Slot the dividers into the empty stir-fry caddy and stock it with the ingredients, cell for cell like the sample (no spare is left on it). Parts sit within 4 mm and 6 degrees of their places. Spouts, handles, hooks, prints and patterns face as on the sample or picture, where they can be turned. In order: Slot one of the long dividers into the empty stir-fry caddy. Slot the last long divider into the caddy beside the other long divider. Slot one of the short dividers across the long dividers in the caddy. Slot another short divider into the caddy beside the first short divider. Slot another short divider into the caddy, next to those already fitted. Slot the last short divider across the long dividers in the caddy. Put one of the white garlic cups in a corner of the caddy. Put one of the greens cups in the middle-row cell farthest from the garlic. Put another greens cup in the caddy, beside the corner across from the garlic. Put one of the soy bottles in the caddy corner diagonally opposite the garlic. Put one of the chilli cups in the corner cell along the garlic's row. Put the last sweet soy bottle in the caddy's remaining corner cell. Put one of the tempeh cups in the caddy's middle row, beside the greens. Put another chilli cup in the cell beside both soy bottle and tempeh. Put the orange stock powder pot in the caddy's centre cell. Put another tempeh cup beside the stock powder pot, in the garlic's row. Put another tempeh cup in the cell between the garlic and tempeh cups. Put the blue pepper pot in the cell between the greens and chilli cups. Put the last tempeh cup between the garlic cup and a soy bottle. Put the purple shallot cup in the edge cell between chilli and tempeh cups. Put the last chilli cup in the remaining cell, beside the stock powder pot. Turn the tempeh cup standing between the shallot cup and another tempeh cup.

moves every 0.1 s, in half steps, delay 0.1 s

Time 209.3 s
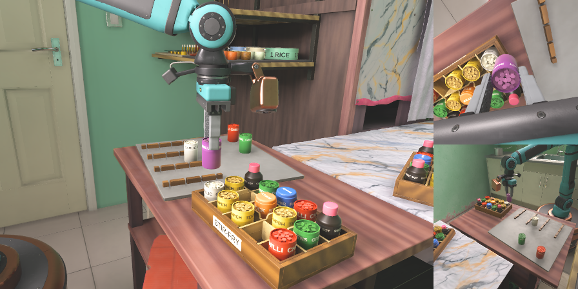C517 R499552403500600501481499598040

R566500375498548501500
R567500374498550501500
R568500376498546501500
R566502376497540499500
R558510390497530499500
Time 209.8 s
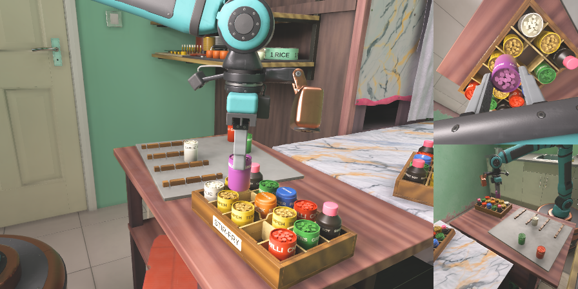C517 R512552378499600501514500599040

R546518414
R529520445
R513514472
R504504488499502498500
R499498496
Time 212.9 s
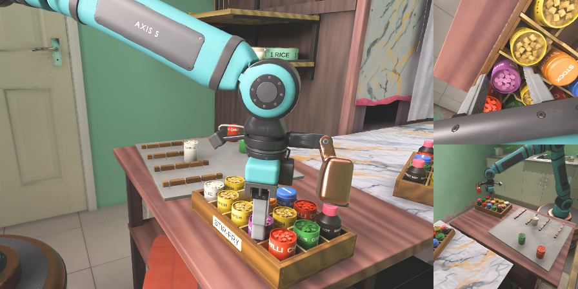C517 R520574364500600500525500597054

R497436510
R496408525500502500500
R496398554500508500500
R495410587500514500500
R495438617500522500500
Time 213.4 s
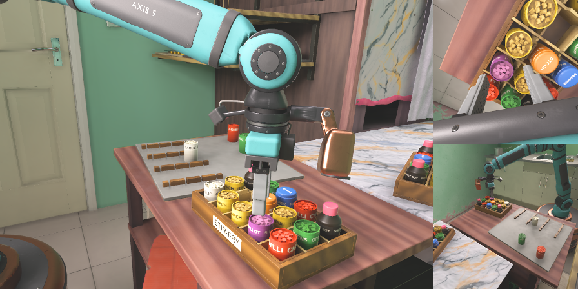C517 R520562367500600500526500597054

R495464634500528500500
R493482641500532500500
R492492643500534500500
R492496645502534499500
R492496645502534499500
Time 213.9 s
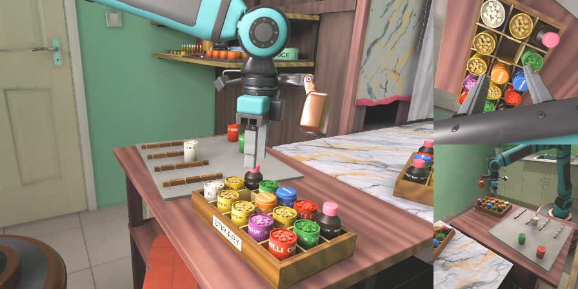C517 R519554392500600499543501590054

R492496645502536499500
R494496644500536500500
R494496644500536500500
R494498644500534500500
R492498645502534499500
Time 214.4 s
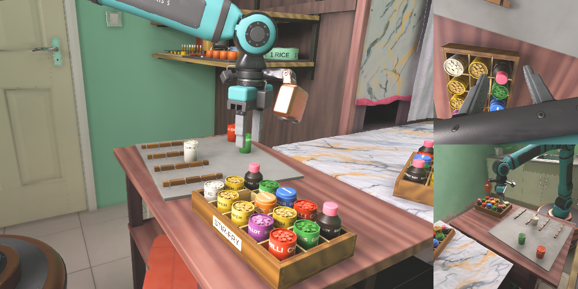C517 R519554421500600499564501577054

R492498645502534499500
R492496645502534499500
R494496644502536499500
R492496645501536502500
R492498645501536502500
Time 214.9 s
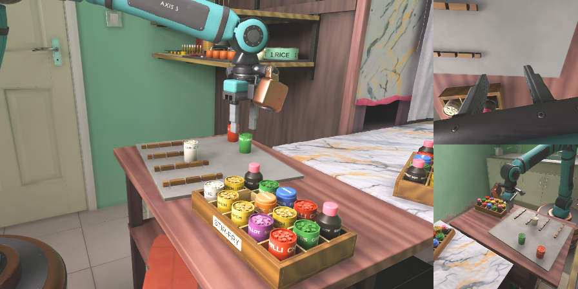C517 R518554450500600500581500559054

R492498645501534502500
R494498644502534499500
R494496642502534499500
R494498642502534499500
R494498642500534500500
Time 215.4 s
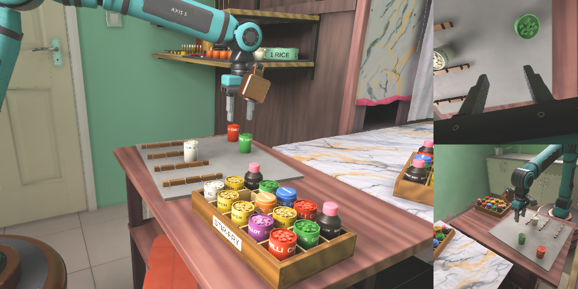C517 R518554479500600500593501538054

R492498645500532500500
R494502642500528500500
R493512636502522499500
R495524610502514499500
R496536572
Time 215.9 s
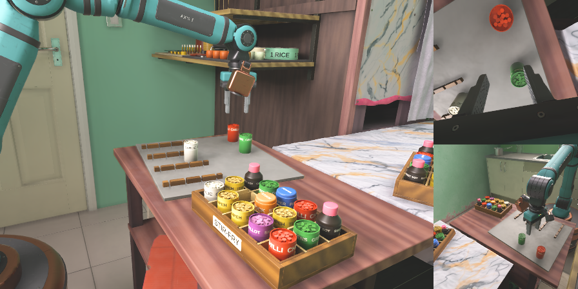C517 R517555507500600499599501517054

R497536533
R498522511
hold
hold
hold
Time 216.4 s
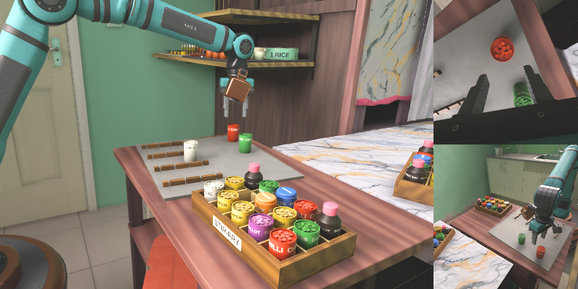C517 R517560516500600500599500514054

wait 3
R499498496
hold
hold
R499498498
hold
hold
R499510503
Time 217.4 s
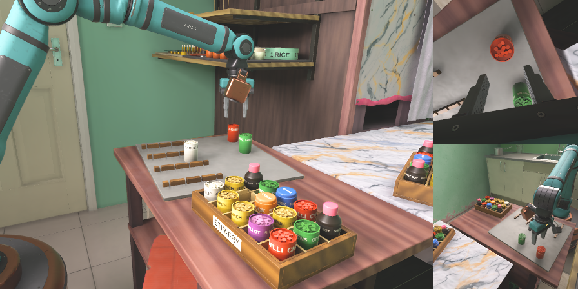C517 R517561516500600500599500514054

R498522507
R498532511
R495536517
R495536521
R494536525
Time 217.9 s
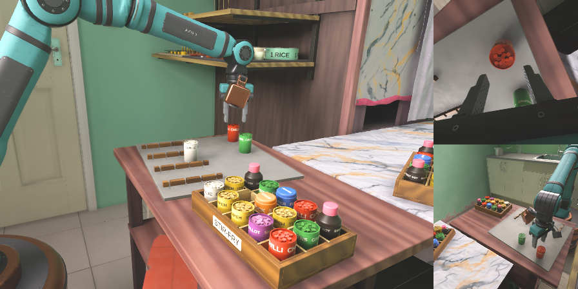C517 R517566518500600500599500514054

R494532525
R494528525
R495520517
R497512510500500500483
hold
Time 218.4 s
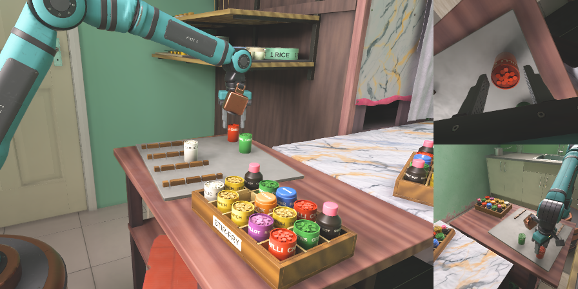C517 R516572523500600500599500514054

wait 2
R499496498
R500486489502500499496
R503472478
R504456469
R504448464500500500500
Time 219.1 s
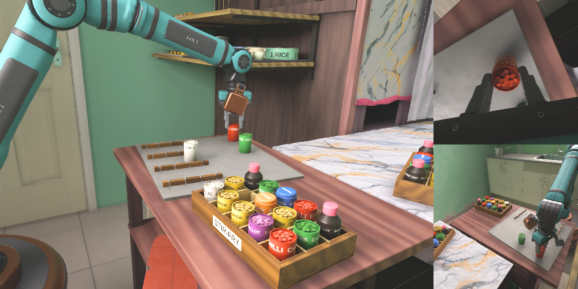C517 R517572522500600500599500514040

R504442469
R503436471
R501430480
R501424478500498500500
R499424456500484500500
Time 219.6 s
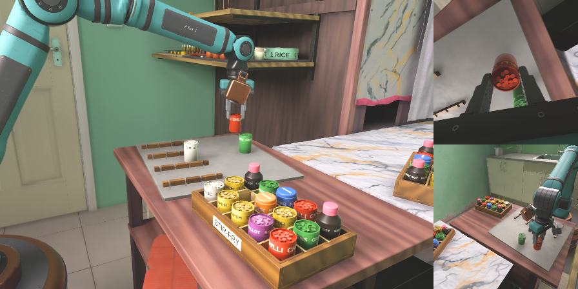C517 R517561516500600500599500514040

R500428423500468500500
R498448394500446500500
R499470379500432500500
R500488375500420500500
R502496374499416498500
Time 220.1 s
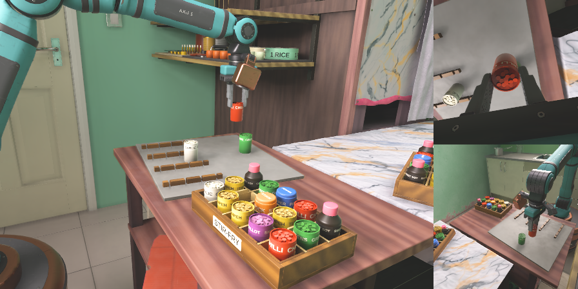C517 R517549502499600501593500538040

R502498374499414498500
R500498375499414498500
R500496375500414500500
R500496375500414500500
R500498375500414500500
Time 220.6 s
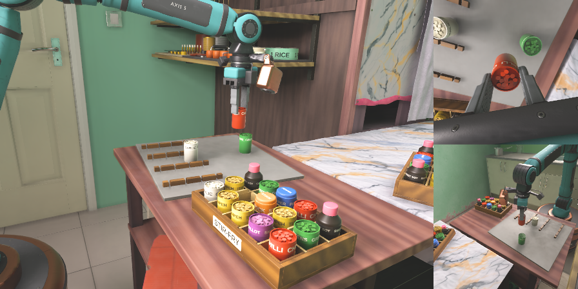C517 R518549477500600501556500583040

R500498375499414498500
R500496375499414498500
R500496375499414498500
R500496375497414499500
R500496375498414501500
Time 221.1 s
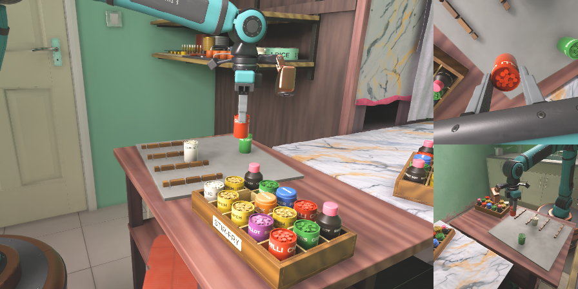C517 R518549451500600501499499600040

R498498375500412500500
R499498377500412500500
R500498377500412500500
R500496377499414498500
R500496375500414500500
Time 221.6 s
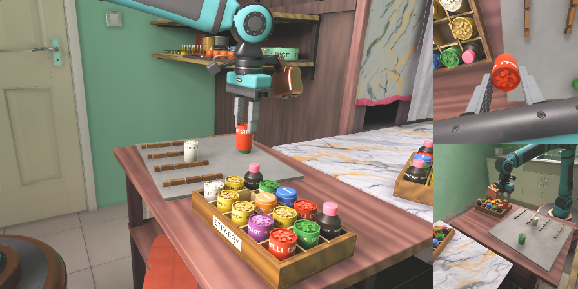C517 R518549426500600501442499582040

R500498375500416500500
R499504373498420501500
R500514375498428501500
R498528401497448499500
R497538433500468500500
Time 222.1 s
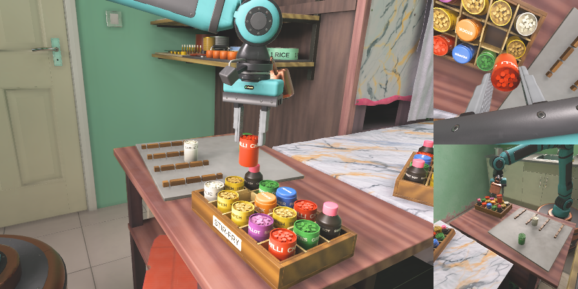C517 R518549401500600500407499538040

R497532467
R497518486
hold
hold
hold
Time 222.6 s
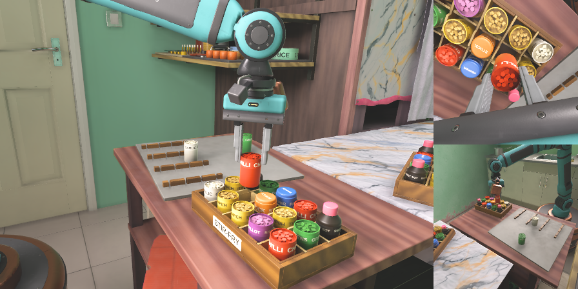C517 R518555392499600500403499524040

hold
hold
R497496503
hold
R497496503
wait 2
R499528503499498498500
R499560503499496498500
R499586503
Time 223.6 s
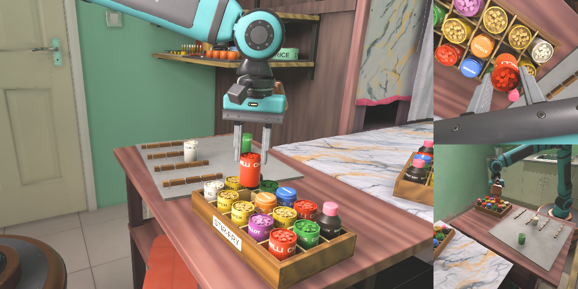C517 R518556393500600500403500524040

R498590501
R496570501
R498550501
R498526501
R498512501
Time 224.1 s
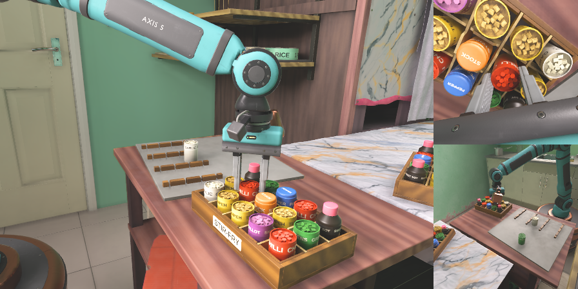C517 R518572393500600500403500523040

hold
hold
R498498501500500500514
hold
hold
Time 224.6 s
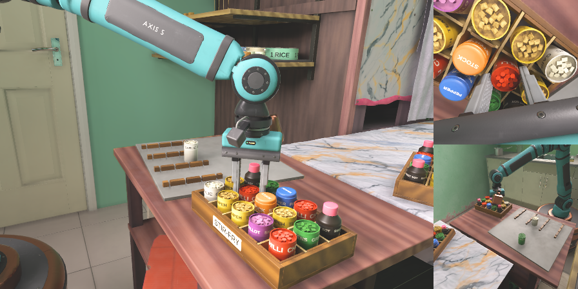C517 R518573393500600500403500523052

hold
R498494501
R498480501
R496460499
R493426498
R490400495500500500506
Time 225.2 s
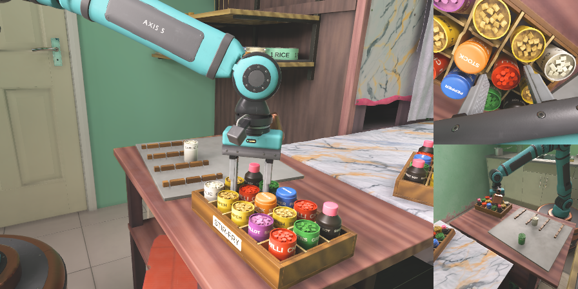C517 R518571393500600500403500523054

R478384491
R462380482
R441388470
R425402461
R408422452
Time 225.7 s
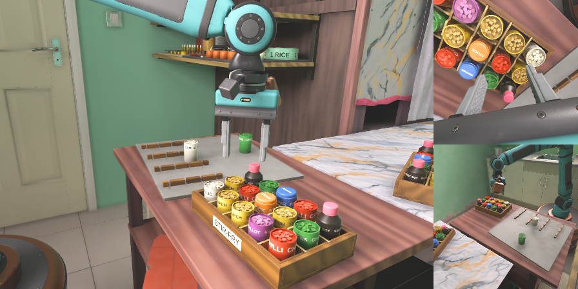C517 R513551390500600500403500523060

R403442450
R412460455
R430476465
R457486479
hold
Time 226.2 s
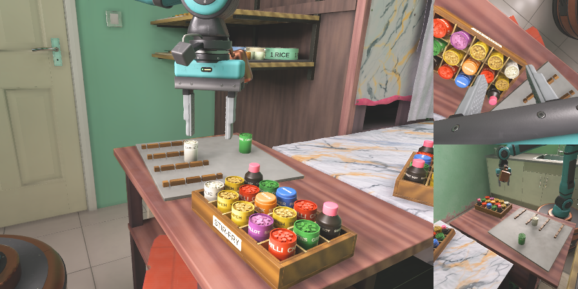C517 R496539382500600500403500523060

R490496497
hold
hold
R516510496500500500486
R535524492500498500500
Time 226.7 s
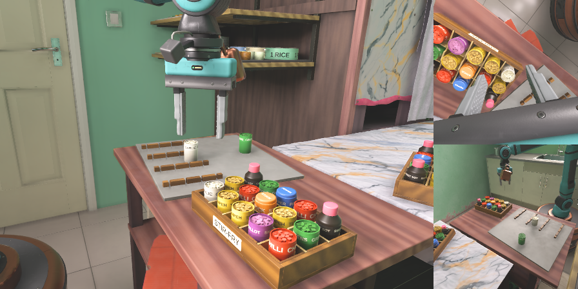C517 R493539380500600500403500523057

R564552483500492500500
R583574477500488500500
R587598475500484500500
R579608478499484498500
R554602485499486498500
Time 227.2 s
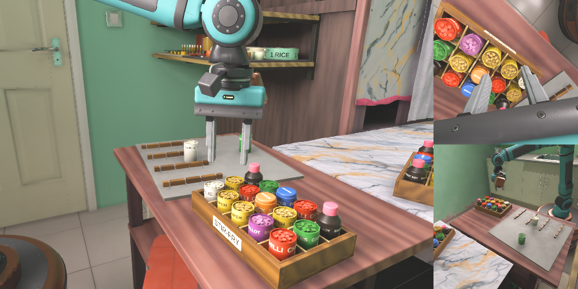C517 R507552376499600500401499516046

R531584493499490498500
R512552498
hold
R500506500
hold
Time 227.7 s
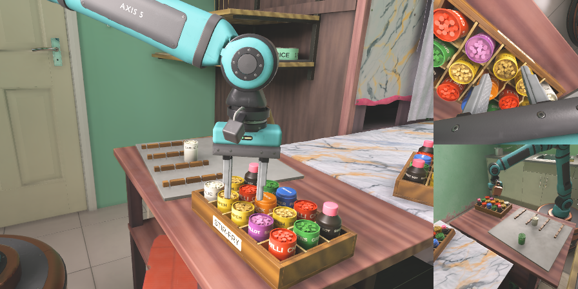C517 R513566375500600500401500511046

hold
hold
R498516501
R498532501
R496540501
R498534501
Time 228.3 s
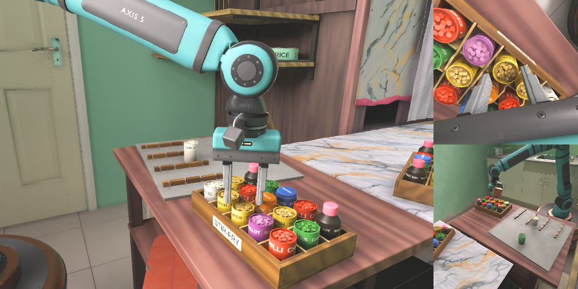C517 R513569375500600500401500511046

R498522501
R498512501500498500491
hold
hold
R498500501500500500500
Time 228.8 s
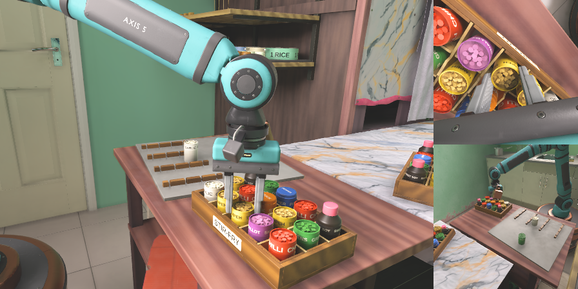C517 R513573375500600500401500510040

R498500501500500500496
R498494501
R498484501
R498472501
R498464501
R498464501500502500500
R498470501500506500500
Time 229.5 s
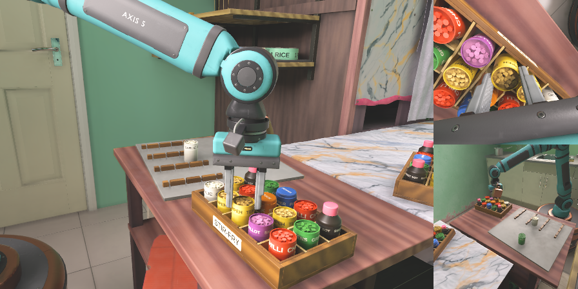C517 R513569375500600500401500510040

R498480501500518500500
R496488501500532500500
R496494501500550500500
R498496501500566500500
R498496501499578498500
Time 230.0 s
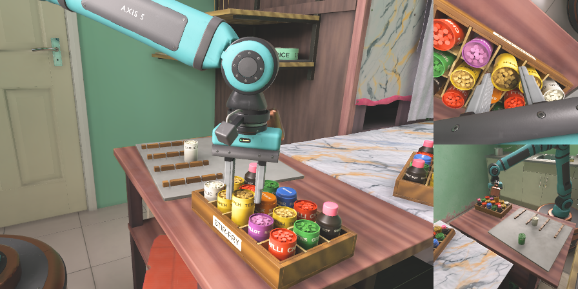C517 R513567375500600500404500529040

R498496501499586498500
R496496501499590498500
R498496501500592500500
R498498501500594500500
R498498501500594500500
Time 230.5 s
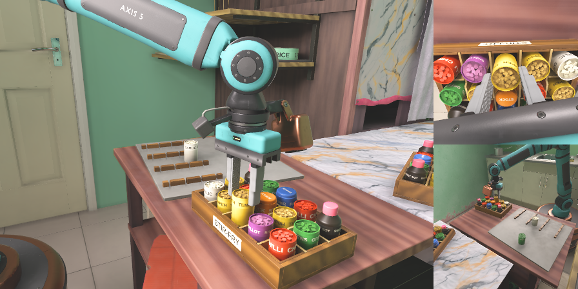C517 R513567375500600500438500578040

R498498501500594500500
R498496501500592500500
R498496501500592500500
R498496501500588500500
R496496501498578501500
